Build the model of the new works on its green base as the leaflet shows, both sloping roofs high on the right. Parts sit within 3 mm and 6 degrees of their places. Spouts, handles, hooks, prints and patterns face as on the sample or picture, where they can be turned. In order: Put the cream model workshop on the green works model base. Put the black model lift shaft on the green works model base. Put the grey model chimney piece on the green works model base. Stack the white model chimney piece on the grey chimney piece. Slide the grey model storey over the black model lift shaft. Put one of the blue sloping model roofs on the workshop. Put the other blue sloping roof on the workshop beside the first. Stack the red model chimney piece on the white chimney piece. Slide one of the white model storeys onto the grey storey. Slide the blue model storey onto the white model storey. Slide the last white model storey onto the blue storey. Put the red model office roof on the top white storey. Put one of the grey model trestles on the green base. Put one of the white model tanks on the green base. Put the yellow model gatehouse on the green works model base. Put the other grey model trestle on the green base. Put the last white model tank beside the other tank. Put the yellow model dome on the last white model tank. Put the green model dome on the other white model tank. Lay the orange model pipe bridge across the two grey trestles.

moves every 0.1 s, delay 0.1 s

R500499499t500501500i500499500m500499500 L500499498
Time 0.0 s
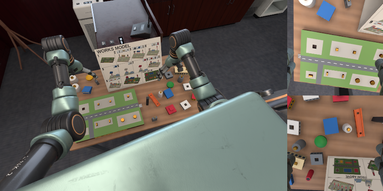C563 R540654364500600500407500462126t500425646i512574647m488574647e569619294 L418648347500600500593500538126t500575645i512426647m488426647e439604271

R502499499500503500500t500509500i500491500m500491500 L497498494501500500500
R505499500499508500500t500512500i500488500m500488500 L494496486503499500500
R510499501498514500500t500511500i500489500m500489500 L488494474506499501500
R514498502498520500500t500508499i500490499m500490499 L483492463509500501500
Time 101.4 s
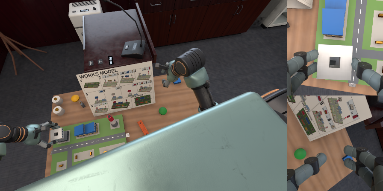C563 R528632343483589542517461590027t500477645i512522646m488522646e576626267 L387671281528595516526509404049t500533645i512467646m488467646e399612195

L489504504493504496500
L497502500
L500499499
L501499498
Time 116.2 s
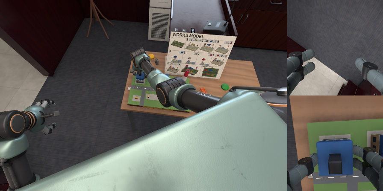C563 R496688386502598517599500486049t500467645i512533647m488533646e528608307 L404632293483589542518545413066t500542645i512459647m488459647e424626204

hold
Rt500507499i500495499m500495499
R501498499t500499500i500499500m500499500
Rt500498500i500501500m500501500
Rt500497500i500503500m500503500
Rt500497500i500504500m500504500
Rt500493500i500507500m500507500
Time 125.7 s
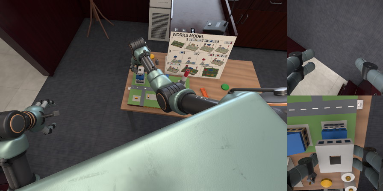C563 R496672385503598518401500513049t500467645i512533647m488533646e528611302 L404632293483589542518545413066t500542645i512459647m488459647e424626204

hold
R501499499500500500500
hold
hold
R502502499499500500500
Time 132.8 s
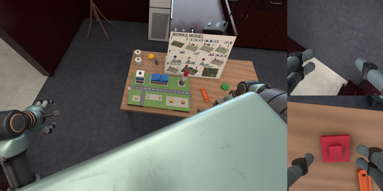C563 R629695329500600500400500499069t500456645i512543647m488543647e626582271 L404632293483589542518545413066t500542645i512459647m488459647e424627205

R499517499t500511500i500489500m500489500
R498519499t500507500i500495500m500495500
R499516499t500502500
R499510499t500502500i500498500m500498500
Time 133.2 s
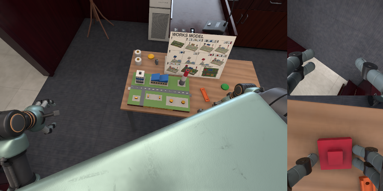C563 R629702329500600500400500499055t500464645i512536647m488536647e622591270 L404632293483589542518545413066t500542645i512459647m488459647e424627205

Rt500512498i500490498m500491498
Rt500521495i500483497m500483497
Rt500525492i500480495m500480495
Rt500522494i500483496m500483497
Rt500520495i500483497
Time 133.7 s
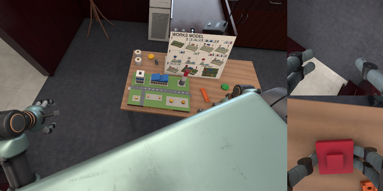C563 R629704329500600500400500499050t500466645i512534646m488534646e620594269 L404632293483589542518545413066t500542645i512459647m488459647e424627205

R499497499t500517496i500485497m500486497
R499493499t500516497i500486498m500487498
R498488500t500515497i500487498
R490485501501501500500t500515497m500488498
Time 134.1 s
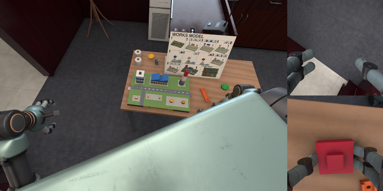C563 R629704329500600500400500499050t500466645i512534646m488534646e621593269 L404632293483589542518545413066t500542645i512459647m488459647e424627205

R480483504501503500500t500515497i500488498
R467478508500503500500t500514497i500489498m500489498
R455473511499504500500
R448471512499505500500
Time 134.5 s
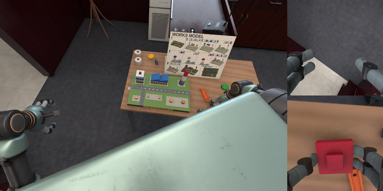C563 R620696331500600501400500502051t500466645i512534647m488534646e624586270 L404632293483589542518545413066t500542645i512459647m488459647e424627205

R445471513500505500500
R443472513500507500500
R443475511499509500500
R440479508499512500500
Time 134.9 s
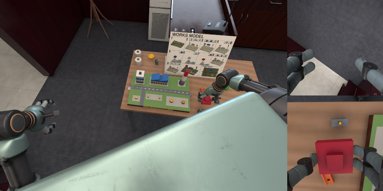C563 R597684337501600500401501511051t500466645i512534647m488534646e623587273 L404632293483589542518545413066t500542645i512459647m488459647e424627205

R441482504499515500500
R445482503500513500500
R451482503501509500500
R464486502501506501500
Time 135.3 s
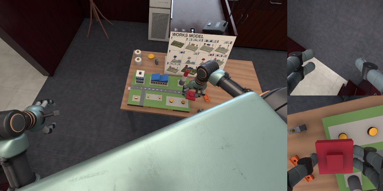C563 R571675341501600499405501530051t500466645i512534647m488534646e609606273 L404632293483589542518545413066t500542645i512459647m488459647e424627205

R477490501501503501500
R489495500
R497498499
hold
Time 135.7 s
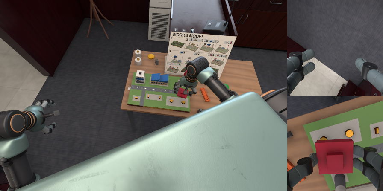C563 R560671342500600500407500535051t500466645i512534647m488534646e600614273 L404632293483589542518545413066t500542645i512459647m488459647e424627205

hold
hold
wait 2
R501500499
hold
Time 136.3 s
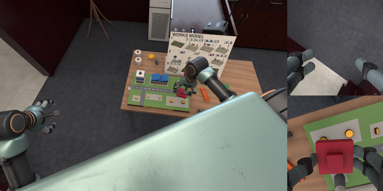C563 R560671342500600500406500535051t500466645i512534647m488534646e600614273 L404632293483589542518545413066t500542645i512459647m488459647e424627205

hold
hold
B502498504
B510493516
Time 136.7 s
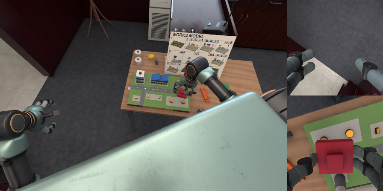C563 R560671342500600500406500535051t500466645i512534647m488534646e600614273 L404632293483589542518545413066t500542645i512459647m488459647e424627205

B520485533
B529479549
B535475559
B539473563
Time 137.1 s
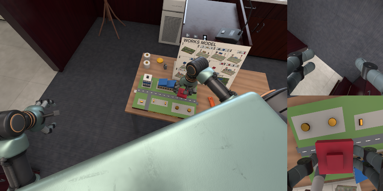C563 R560671343500600501406500535051t500466645i512534647m488534646e600614270 L404632294483589542518545413066t500542645i512459647m488459647e423627206

B540472565
B536474560
B529479549
B520486534
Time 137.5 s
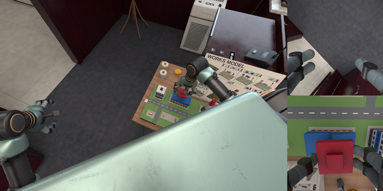C563 R560672341500600499406500535051t500466645i512534647m488534646e599614268 L404632293483589542518545412066t500542645i512459647m488459647e423626203

B510493518
hold
hold
hold
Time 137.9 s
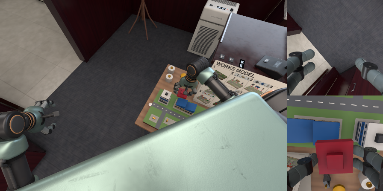C563 R560671341500600500406500535051t500466645i512534647m488534646e600613272 L404632292483589542518545413066t500542645i512459647m488459647e424626203

hold
hold
hold
hold
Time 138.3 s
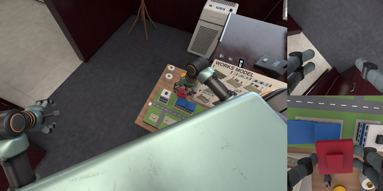C563 R560671342500600500406500535051t500466645i512534647m488534646e600614273 L404632293483589542518545413066t500542645i512459647m488459647e424627205

hold
hold
R499499499
R493500501
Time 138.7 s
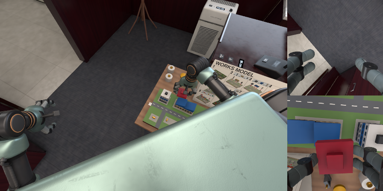C563 R560671342500600500406500535051t500466645i512534647m488534646e600614273 L404632293483589542518545413066t500542645i512459647m488459647e424627205

R486500502500501500500
R476499503500505501500
R466499504500508501500
R462500505500507500500
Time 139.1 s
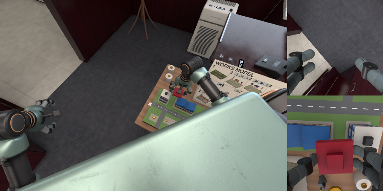C563 R552672343499600500408499540051t500466645i512534647m488534646e592619273 L404632293483589542518545413066t500542645i512459647m488459647e424627205

R462502505499506500500
R472503503
R484504502500501500500
R494503500
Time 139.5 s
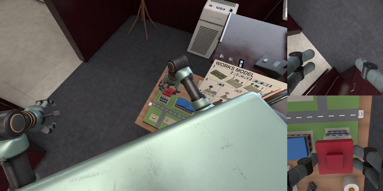C563 R538673345499600499411500546051t500466645i512534647m488534646e573626274 L404632293483589542518545413066t500542645i512459647m488459647e425627205

hold
R501499499
hold
hold
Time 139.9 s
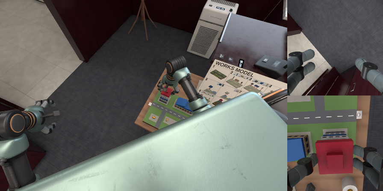C563 R537674346499600499411500546051t500466645i512534647m488534646e570626274 L404632293483589542518545413066t500542645i512459647m488459647e424627205

hold
R500502500501501500500
R500506501
R501507500
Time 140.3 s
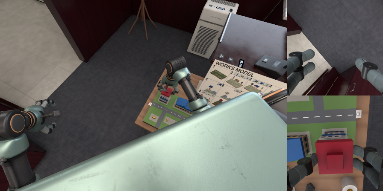C563 R537675346499600500412499547051t500466645i512534647m488534646e570626274 L404632293483589542518545413066t500542645i512459647m488459647e424627205

R501505500
R500506499
R500508498
R501508498
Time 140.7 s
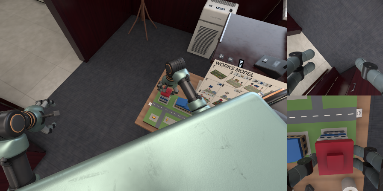C563 R537676347499600500412499547051t500466645i512534647m488534646e569627274 L404632293483589542518545413066t500542645i512459647m488459647e424627205

hold
hold
R501504499
hold
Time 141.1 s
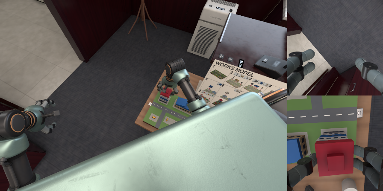C563 R537678347499600500412499547051t500466645i512534646m488534646e569627274 L404632293483589542518545413066t500542645i512459647m488459647e424627205

hold
hold
R500491499
R500485499501500500500
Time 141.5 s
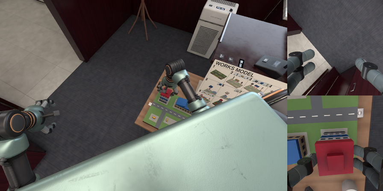C563 R537678346499600500412499547051t500466645i512534647m488534646e569627273 L404632293483589542518545413066t500542645i512459647m488459647e424627205

R500488500
hold
hold
hold
R501500499501500503500
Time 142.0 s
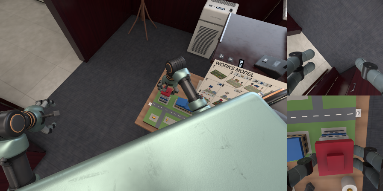C563 R537675346499600500412499547051t500466645i512534647m488534646e569627274 L404632293483589542518545413066t500542645i512459647m488459647e424627205

R501502498502500505500
R502504497502500504500
R501505498
R500507499
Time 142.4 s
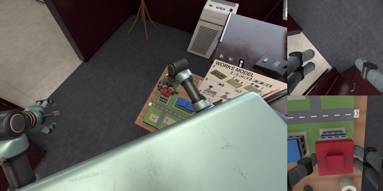C563 R537676346495600502412494547051t500466645i512534647m488534646e573626273 L404632293483589542518545413066t500542645i512459647m488459647e424627205

R500508499
R500505499
hold
hold
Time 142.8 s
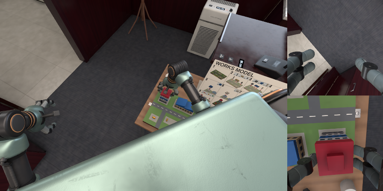C563 R537679346494600503412493547051t500466645i512534647m488534646e573626272 L404632293483589542518545413066t500542645i512459647m488459647e424627205

Rt500511498i500491499m500492499
Rt500504500i500497500m500497500
Rt500499500i500501500m500501500
Rt500498500i500502500m500502500
R500499499t500497500i500503500m500503500
Rt500496500i500504500m500504500
Rt500493500i500506500m500506500
Rt500495500
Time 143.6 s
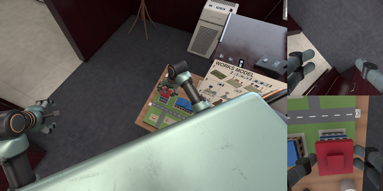C563 R537679346494600503412493547058t500462645i512537647m488537647e573626272 L404632293483589542518545413066t500542645i512459647m488459647e424627205

hold
R501497499
R501491499
R501484499
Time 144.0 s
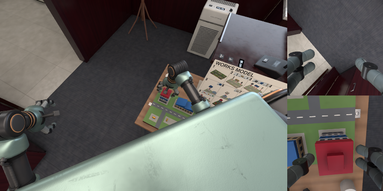C563 R537678346494600503412493547067t500458645i512541647m488541646e573626272 L404632293483589542518545413066t500542645i512459647m488459647e424627205

R501483501500500501500
R504486503500499501500
R512490509499498500500
R521493517498496500500
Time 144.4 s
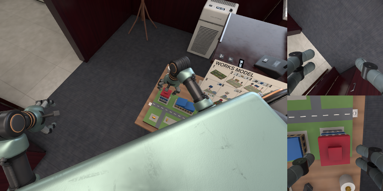C563 R538672347493600503412493547067t500458645i512542647m488542646e576625274 L404632293483589542518545413066t500542645i512459647m488459647e424627205

R531496527499492500500
R540499535500489499500t500504500i500496500m500496500
R544503537500486497500t500512500i500488500m500488500
R545507536501483496500t500512500m500488500
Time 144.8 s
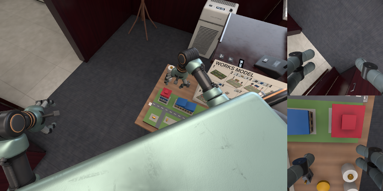C563 R551671358494600500407494537066t500458645i512541647m488541646e585619285 L404632293483589542518545413066t500542645i512459647m488459647e424627205

R545513532502483496500t500512500i500488500m500488500
R545519526502485497500t500502500i500498500m500498500
R542524519501488498500t500511497i500491498m500492498
R535526512501491498500t500504500i500495500m500495500
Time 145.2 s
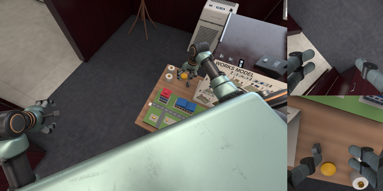C563 R568676371498600500401498515042t500470646i512529647m488529647e588612295 L404632293483589542518545413066t500542645i512459647m488459647e424626205

R524522506501495499500t500509498i500492499m500493499
R514515502500498500500t500500501i500499501m500499501
R506507500t500505499i500496499m500496499
Rt500497501i500501500m500501500
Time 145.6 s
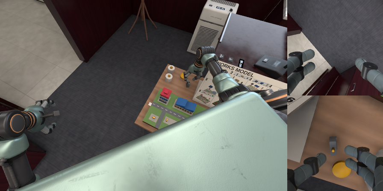C563 R582686376499600500400499504029t500477644i512523646m488524646e587610299 L404632293483589542518545413066t500542645i512459647m488459647e424627204

Ri500501500
Rm500502501
R499500498m500501501
R499508498500499499500
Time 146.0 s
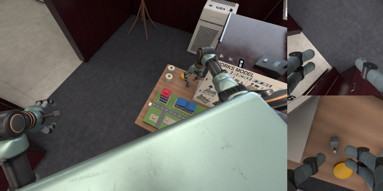C563 R583687377500600500400500504031t500475645i512523646m488524646e587610299 L404632293483589542518545413066t500542645i512459647m488459647e424627205

R500518499t500503500i500497500m500497500
R500527499t500511500i500489500m500488500
R500530499
R499526499t500503499i500498499m500497499
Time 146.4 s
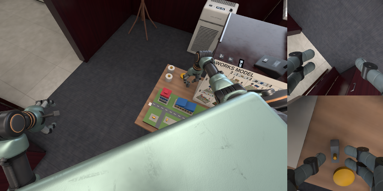C563 R583695377500600500400500503026t500478645i512521646m488521647e582611301 L404632293483589542518545413066t500542645i512459647m488459647e424627205

R499518499t500511496i500491497m500491497
R500509498t500502500i500499500m500498500
Rt500506499i500495499m500495499
Ri500495499m500494499
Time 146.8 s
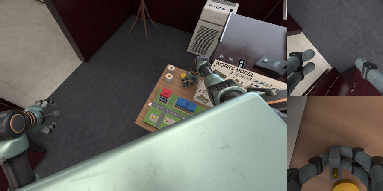C563 R583704377500600500400500503014t500484644i512515646m488515646e577610305 L404632293483589542518545413066t500542645i512459647m488459647e424627205

Rt500507498i500494499m500493498
Rt500508497i500493498
hold
R500499498t500510496i500492497m500492497
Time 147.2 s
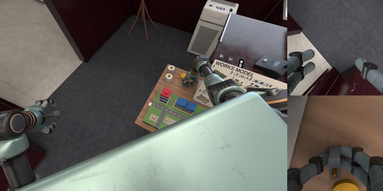C563 R583704377500600500400500503014t500484645i512515646m488515646e577610306 L404632293483589542518545413066t500542645i512459647m488459647e424627205

R500495498m500491497
R499489497t500511496i500491497
R493482492499500500500t500512495m500490496
R486478484498500500500t500513495i500490496
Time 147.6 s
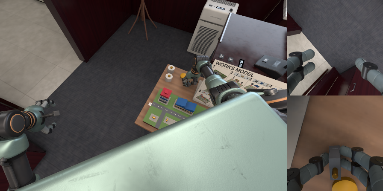C563 R582701376500600500400501503013t500484645i512515646m488514646e579611303 L404632293483589542518545413066t500542645i512459647m488459647e424627204

R478474475498502500500t500514494i500489496m500489496
R474471469498503500500m500488496
R472469462498504500500t500515493i500488495
R469467456498506500500t500516493i500487495m500487495
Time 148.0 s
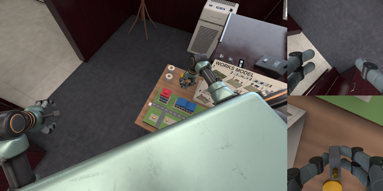C563 R572689365501600497400501506013t500485645i512515646m488514646e585615291 L404632293483589542518545413066t500542645i512459647m488459647e424627205

R470471452498509501500
R470474447498511501500
R472484444499513501500
R472495442501515501500
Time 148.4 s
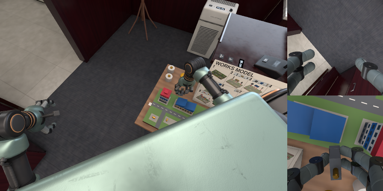C563 R559678343500600495402501520013t500485645i512515646m488514647e593617276 L404632293483589542518545413066t500542645i512459647m488459647e424627205

R471508443501515501500
R470518445501514500500
R471526452502511499500
R473529462502508499500
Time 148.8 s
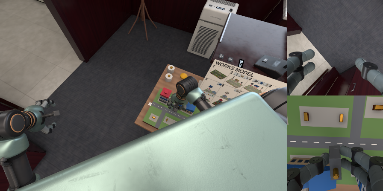C563 R547683319499600498409500540013t500485645i512515646m488514647e587622254 L404632293483589542518545413066t500542645i512459647m488459647e424627205

R478526472501505499500
R485519483501503499500
R493511492
R499504497
